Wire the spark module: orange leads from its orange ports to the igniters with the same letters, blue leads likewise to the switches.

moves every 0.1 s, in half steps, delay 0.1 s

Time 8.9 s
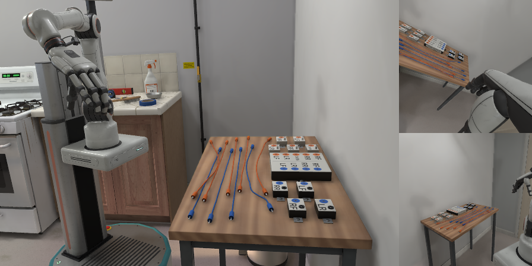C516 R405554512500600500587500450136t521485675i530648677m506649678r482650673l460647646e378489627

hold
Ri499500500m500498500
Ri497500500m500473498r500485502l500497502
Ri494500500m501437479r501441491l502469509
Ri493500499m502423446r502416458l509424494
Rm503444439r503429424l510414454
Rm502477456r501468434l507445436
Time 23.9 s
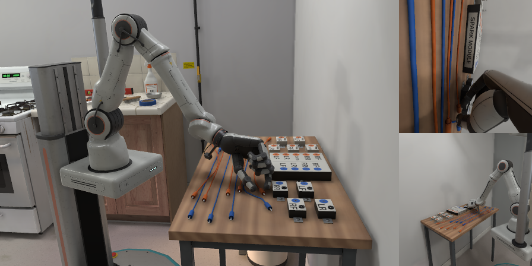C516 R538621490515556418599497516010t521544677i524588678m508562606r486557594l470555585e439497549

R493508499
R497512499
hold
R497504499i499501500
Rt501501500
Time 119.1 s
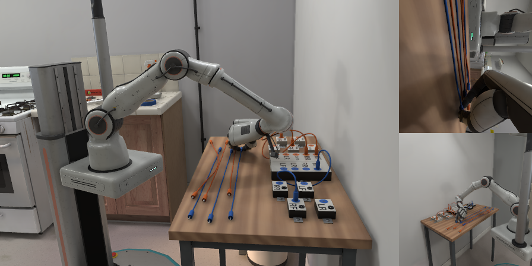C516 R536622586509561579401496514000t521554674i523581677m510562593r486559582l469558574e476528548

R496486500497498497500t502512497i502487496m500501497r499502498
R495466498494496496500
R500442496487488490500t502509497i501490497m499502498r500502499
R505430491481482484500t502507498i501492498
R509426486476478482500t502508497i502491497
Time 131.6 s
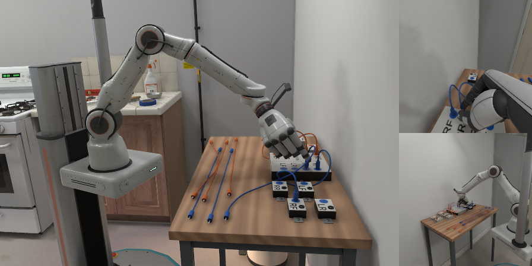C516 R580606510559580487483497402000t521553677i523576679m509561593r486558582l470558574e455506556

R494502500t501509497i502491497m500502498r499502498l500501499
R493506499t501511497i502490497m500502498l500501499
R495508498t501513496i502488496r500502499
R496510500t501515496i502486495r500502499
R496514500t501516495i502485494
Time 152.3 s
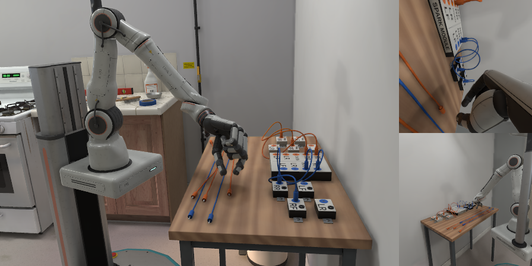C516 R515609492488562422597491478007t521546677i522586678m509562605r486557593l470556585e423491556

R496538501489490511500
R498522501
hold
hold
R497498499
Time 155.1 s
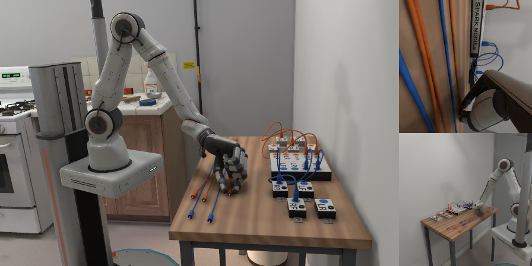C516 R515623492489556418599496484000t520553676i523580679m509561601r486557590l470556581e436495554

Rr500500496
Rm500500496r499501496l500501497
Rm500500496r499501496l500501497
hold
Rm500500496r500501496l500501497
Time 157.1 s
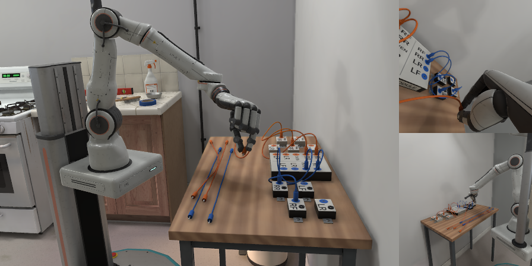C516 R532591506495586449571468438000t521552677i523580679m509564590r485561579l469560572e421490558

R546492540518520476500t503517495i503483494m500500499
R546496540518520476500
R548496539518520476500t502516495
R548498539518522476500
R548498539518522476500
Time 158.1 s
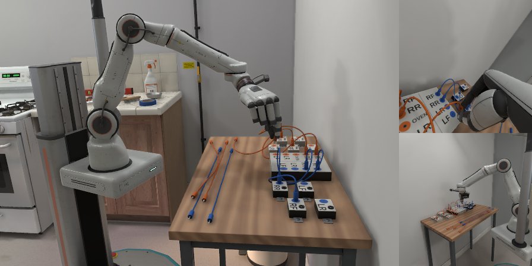C516 R561590530524594477523472407000t521552677i523579679m509564589r485561579l469560572e440497563

R544508541520520475500
R543512539518520476500
R540520536518520476500
R538530536520520475500
R532542530518520476500
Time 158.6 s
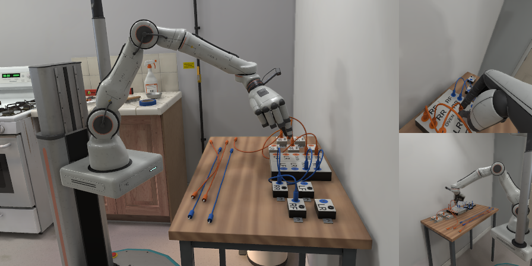C516 R574595541542590487498487401000t521552677i523579679m509564589r485561579l469560572e451503567

R524550523516520476500
R512548513512514482500
R502538506509508490500
R496520501
Rt502511497i502487496
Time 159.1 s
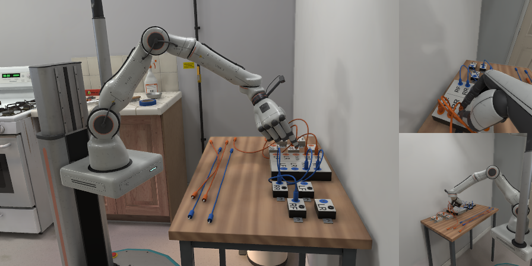C516 R580607546555583490483500402000t521552677i523579679m509564589r485561579l469560572e457508569

Rt501508498i501491497
Rm500500501
Ri501490497
Rr500500501l501499501
R497498497
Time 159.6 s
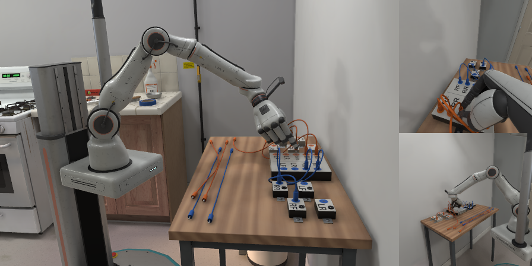C516 R580607546554583490483500401000t521551677i523579679m509564590r485561579l469560572e456507569

hold
hold
hold
R497502499502500499500t501510497i501489496
R497508497504500499500r500500499l500500499
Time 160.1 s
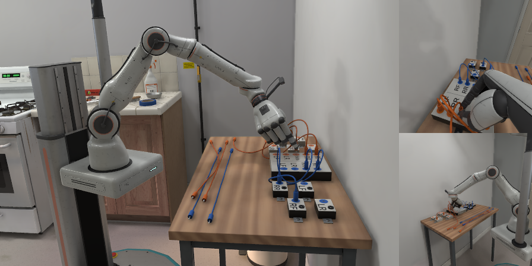C516 R580607546554583490483500401000t521551677i523579679m509564590r486561581l469559573e456507569

R497512497t502511497
R497510499i502489497
R497506499m500500499
R497506499
R497510499t501513496i502486495
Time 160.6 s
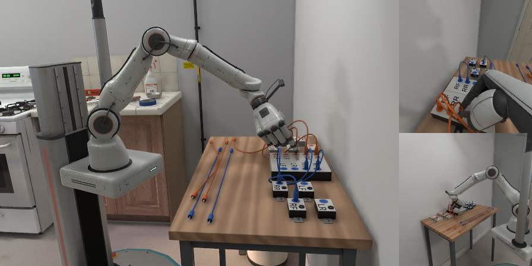C516 R580609546555583492483501401000t521551677i523579679m509564589r486561580l468559572e457508568

R497514499t501515496i502485495
Rt501517495i502483494
R497510499t501519494i503482493
Rt502520493i504480492
Rt502521493i504479492
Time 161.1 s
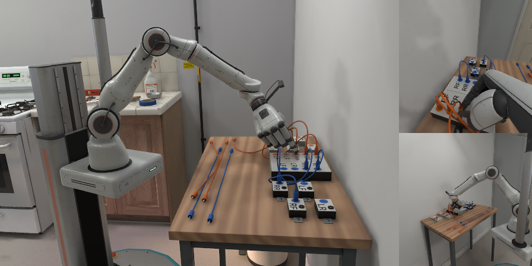C516 R580610546555583492483501401000t522552677i523578679m509564589r486561580l468559572e457508568

Rt502525491i504475490
R497510499t503532487i505467485
Rt503533487i506466485
R496514500
R497516499t503533487
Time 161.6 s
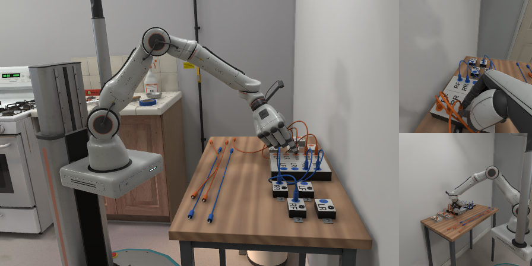C516 R580611546556583492483501401000t522553677i524578679m509564589r486561580l468559572e457508569

R497518499
R497522499
R497524499
R497526497
R495528498
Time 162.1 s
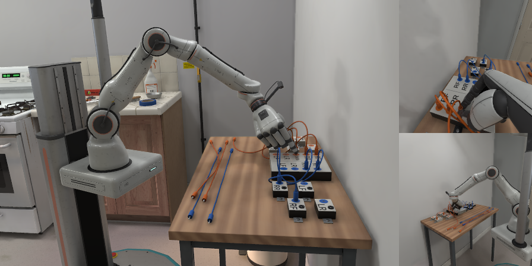C516 R579612546556582492483501401000t522553677i524578679m509564589r486561580l468559572e458508569

R495524498
R497526497
R497524497
R497514499
R497506499
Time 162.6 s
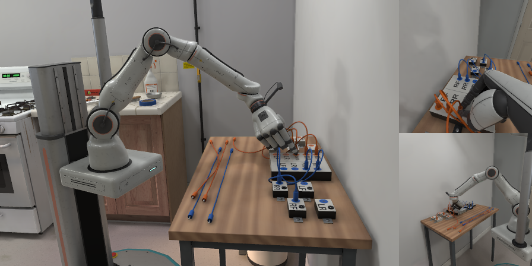C516 R579612546556582492483501401000t523552677i524578679m509564589r486561580l468559572e458508569

R497504499501500502500
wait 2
R497504497t503530488i505470486m500500501l501500501
Rt501516494i502485493m500497505r500500504l502498503
R497502499t499500499i499503499m500498513r500497512l501499506
R493498499t499495500i499509500m500499509r500498508l501498507
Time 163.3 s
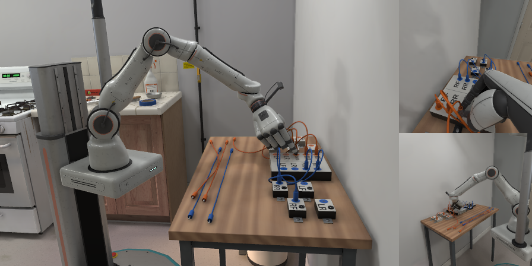C516 R580612546556583492483502401000t522552677i523579678m509562595r486559584l469557576e457508569

R483488500503502501500t500494500i499509500m500500505
R473476502503504503500t499494500m500500503r500500503
R468460511510510509500t500498500i500502500l500500502
R466452518519516514500m500500503r500500503l500500502
R471446524524520516500m499500503r500499502l500500502
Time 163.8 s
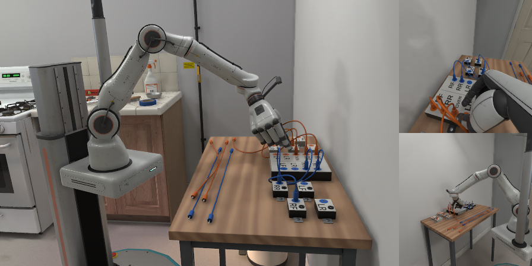C516 R573605548550586494476508403007t521546677i522587678m509562602r486558592l469556582e452504568

R474446527524522518500r500499502l501500502
R477452535525522520500m500500502l501500502
R479458539527522519500m500500501
R477464544526520517500l500499501
R474472547524520518500
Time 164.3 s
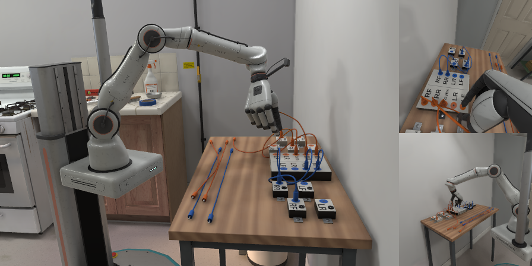C516 R566593559536593506454524415007t521546677i523587678m509562605r486557594l470556584e454505568

R471480552524520518500
R471488552526520517500
R469492553526520517500
R469496551524522518500
R469498551524522518500
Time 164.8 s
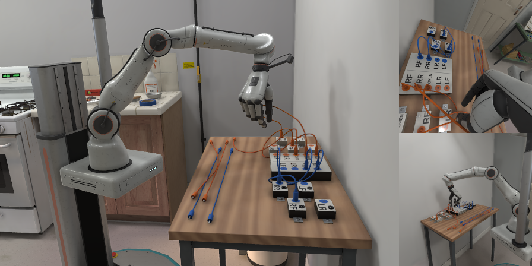C516 R558590574524595521434532432007t521546677i523587678m509562605r486557594l469555584e459509568

R469500551527520519500
R469500551526520517500
R469502551526520517500
R467500552526520517500
R469500551526522517500
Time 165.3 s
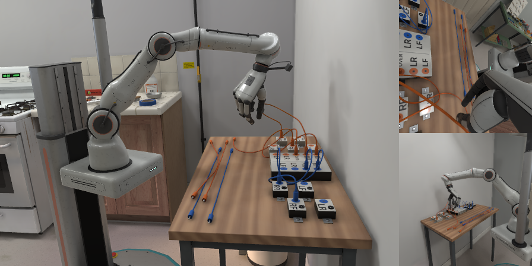C516 R549590589515591539417533455007t521546677i523587678m509562605r486557594l469555584e462512568

R467502552526522517500
R467504552526520517500
R466506550526520517500
R468510549526520517500
R470516549526520517500
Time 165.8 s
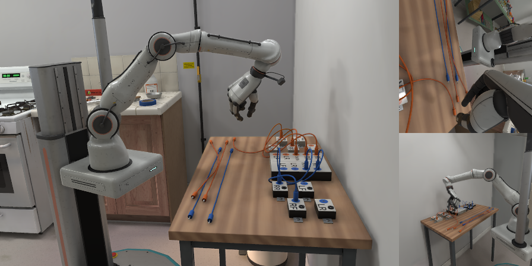C516 R541592605511582557405526481007t521546677i523587678m509562605r486557594l469555584e462512566

R469522547526522517500
R470532542526522517500
R472540539526520517500
R477550533526520517500
R479554528526522516500
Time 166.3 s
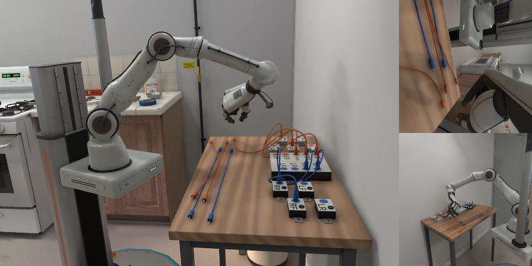C516 R534601618511568572401511505007t521546677i523587678m509562605r486557594l469555584e463513564

R480560521526522516500
R484560515524520516500
R490552508518514512500
R494540502509508505500
R496522500503504501500
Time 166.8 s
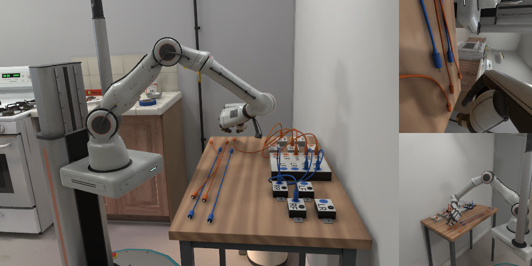C516 R532615622515557581402497520007t521546677i523587678m509562605r486557594l469555584e469518562

R497506499502502499500
hold
R497498499500500500500
R497500499
R500512500
R500524500
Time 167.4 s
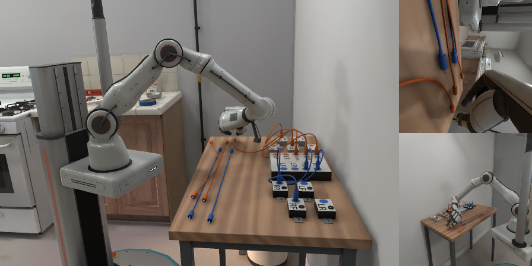C516 R532616622516556581402497521007t521546677i523587678m509562605r486557594l469555584e470519562

R498528501
R497524499
R497518499
R500512500
R500504500498500501500
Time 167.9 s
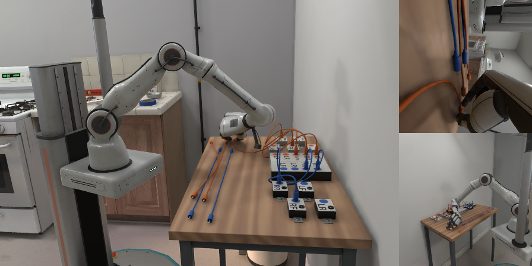C516 R532623623516556582402497521007t520546676i522587678m509562605r486557594l469555584e472522562

hold
Ri500499500
Rt502499501
R497504499500500500500t502502501i500497500
Rt502504500i501494500
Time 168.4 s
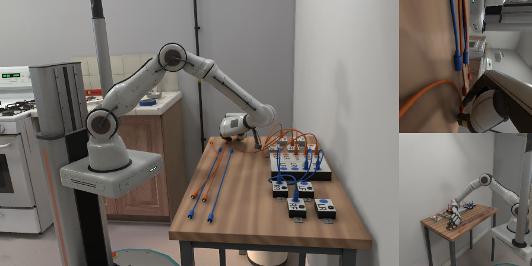C516 R532623622515556581402496521006t519547677i522587678m509562605r486557594l469555584e472522562

Rt502505500
Rt502506500i501492500
R496504501t502506500i501491499
Rt501506500i501490499
Rt501502499i501493498
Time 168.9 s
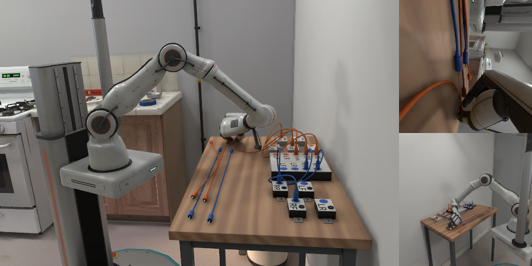C516 R532623622515556582402496521000t520553677i522583680m509562605r486557594l469555584e472522562

Rt502509497i502487496m500500498r500500498l501500499
Rt503516494i504480493m500499495r500500496l501501496
Rt503521493i504475491r500500496
Rm500500495r500500496l501501496
Rm500500495r500500496l501501497
